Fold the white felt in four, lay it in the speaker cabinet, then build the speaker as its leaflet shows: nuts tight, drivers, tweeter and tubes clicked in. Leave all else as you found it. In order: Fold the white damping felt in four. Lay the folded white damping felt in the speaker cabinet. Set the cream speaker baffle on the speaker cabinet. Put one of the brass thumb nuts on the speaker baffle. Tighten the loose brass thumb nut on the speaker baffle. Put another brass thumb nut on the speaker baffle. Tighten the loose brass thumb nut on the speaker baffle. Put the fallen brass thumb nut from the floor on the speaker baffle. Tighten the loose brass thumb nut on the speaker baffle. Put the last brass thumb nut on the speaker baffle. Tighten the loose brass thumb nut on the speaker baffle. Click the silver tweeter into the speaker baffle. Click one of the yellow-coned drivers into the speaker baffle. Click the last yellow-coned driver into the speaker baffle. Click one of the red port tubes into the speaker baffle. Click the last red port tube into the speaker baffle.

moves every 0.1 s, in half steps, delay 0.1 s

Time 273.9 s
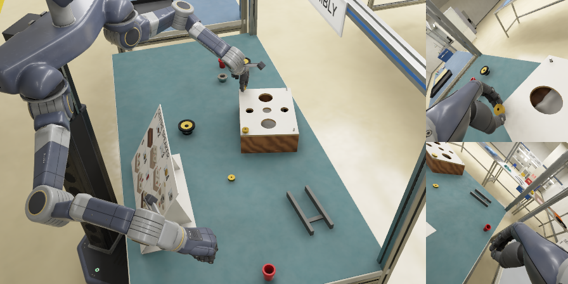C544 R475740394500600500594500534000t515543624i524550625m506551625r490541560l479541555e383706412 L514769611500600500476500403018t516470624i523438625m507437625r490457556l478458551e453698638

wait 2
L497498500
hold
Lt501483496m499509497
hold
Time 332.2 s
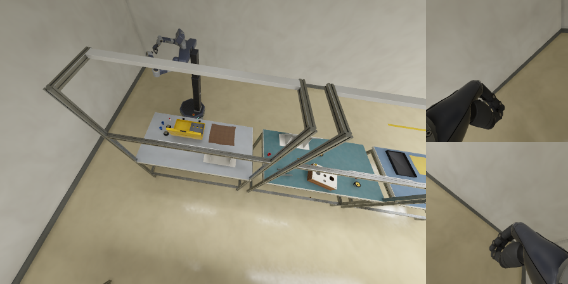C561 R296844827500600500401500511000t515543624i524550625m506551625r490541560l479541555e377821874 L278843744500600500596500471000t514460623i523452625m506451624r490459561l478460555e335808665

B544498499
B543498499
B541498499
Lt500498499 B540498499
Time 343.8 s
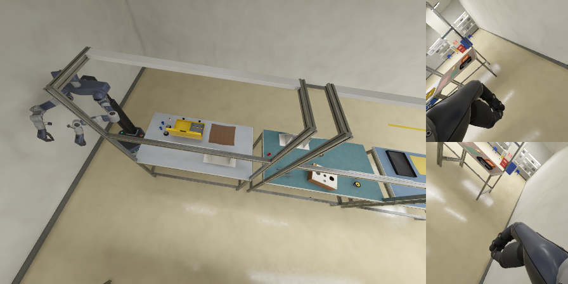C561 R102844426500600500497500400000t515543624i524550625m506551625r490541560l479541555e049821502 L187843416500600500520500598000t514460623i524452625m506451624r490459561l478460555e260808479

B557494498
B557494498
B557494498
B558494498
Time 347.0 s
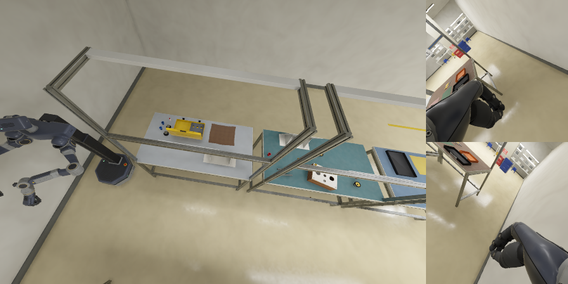C561 R066844293500600500494500400000t515543624i524550625m506551625r490541560l479541555e014821371 L150843280500600500523500597000t514460623i524452625m506451624r490459561l478460555e225808342

B510500509
B513501512
B516501514
B519500516
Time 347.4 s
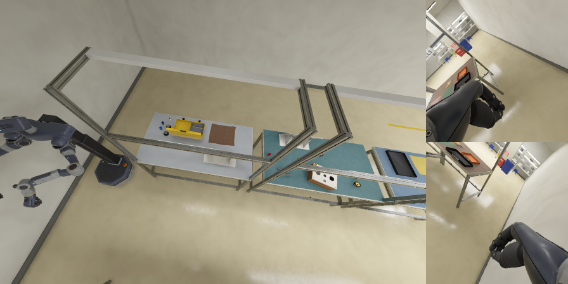C561 R069844287500600500497500400000t515543624i524550625m506551625r490541560l479541555e016821364 L153843277500600500520500598000t514460623i524452625m506451624r490459561l478460555e227808340

B522500519
B524501521
B527501523
B529501526
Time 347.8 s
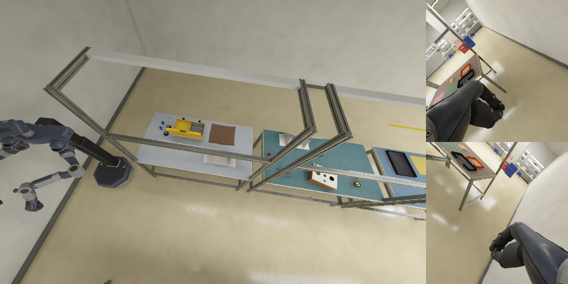C561 R075844275500600500503500400000t515543624i524550625m506551625r490541560l479541555e018821348 L160843269500600500515500599000t514460623i524452625m506451624r490459561l478460555e231808336

B532501529
B534501530
B537501532
B539502534
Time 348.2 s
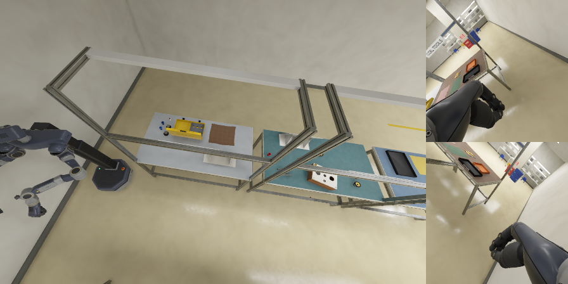C561 R087844257500600500511500401000t515543624i524550625m506551625r490541560l479541555e024821325 L172843258500600500506500600000t514460623i524452625m506451624r490459561l478460555e236808332

B541502536
B543502538
B546502540
B547502541
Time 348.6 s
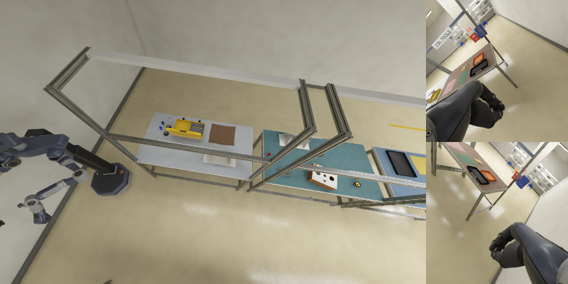C561 R105844236500600500522500402000t515543624i524550625m506551625r490541560l479541555e034821297 L189843246500600500495500600000t514460623i524452625m506451624r490459561l478460555e245808326

B549502543
B550502544
B552503545
B553503546
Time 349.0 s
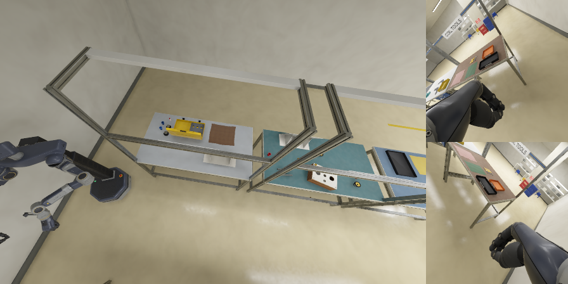C561 R128844213500600500534500406000t515543624i524550625m506551625r490541560l479541555e050821264 L210843234500600500482500598000t514460623i524452625m506451624r490459561l478460555e255808321

B554503548
B555503549
B556503549
B557503550
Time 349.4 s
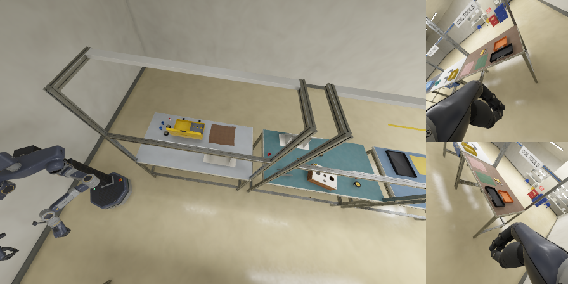C561 R158844191500600500548500412000t515543624i524550625m506551625r490541560l479541555e073821231 L236843224500600500468500595000t514460623i524452625m506451624r490459561l478460555e268808316

B558503551
B559503551
B559503551
Li500499500 B558503551
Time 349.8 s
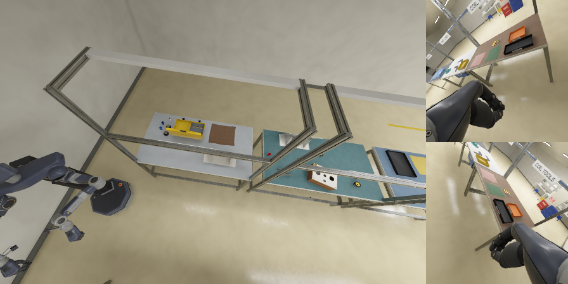C561 R192844173500600500561500420000t515543624i524550625m506551625r490541560l479541555e103821199 L264843218500600500454500589000t514460623i524452625m506451624r490459561l478460555e282808314

Lt500497499 B558503552
B558503552
B559503551
B558503550
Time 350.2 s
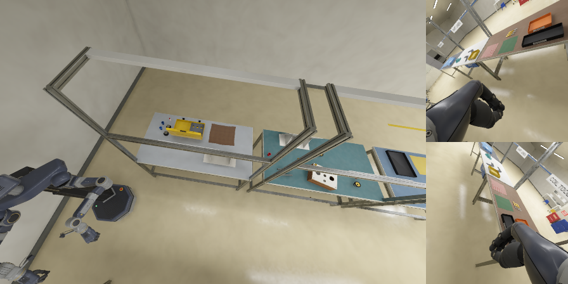C561 R229844160500600500572500431000t515543624i524550625m506551625r490541560l479541555e137821172 L294843216500600500441500580000t514460623i523452625m506451624r490459561l478460555e296808314

B557504550
B557504550
B556503549
B555502548
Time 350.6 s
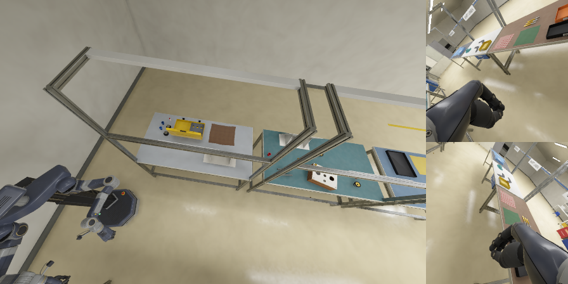C561 R268844154500600500582500443000t515543624i524550625m506551625r490541560l479541555e175821151 L323843219500600500429500570000t514460623i523452625m506451624r490459561l478460555e310808315

Li501498500 B553503547
B552503546
Lt500498499 B551503545
B550502544
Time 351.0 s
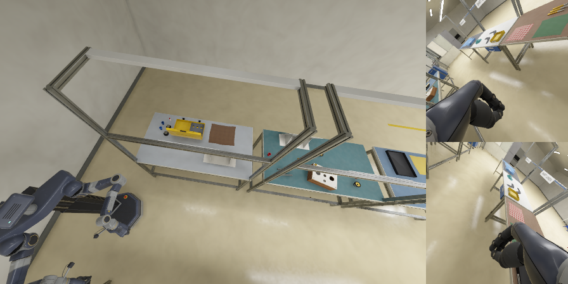C561 R304844153500600500589500455000t515543624i524550625m506551625r490541560l479541555e212821137 L349843225500600500420500559000t514460623i524452625m506451624r490459561l478460555e323808319

B548502542
B546502540
B544502539
B542502537
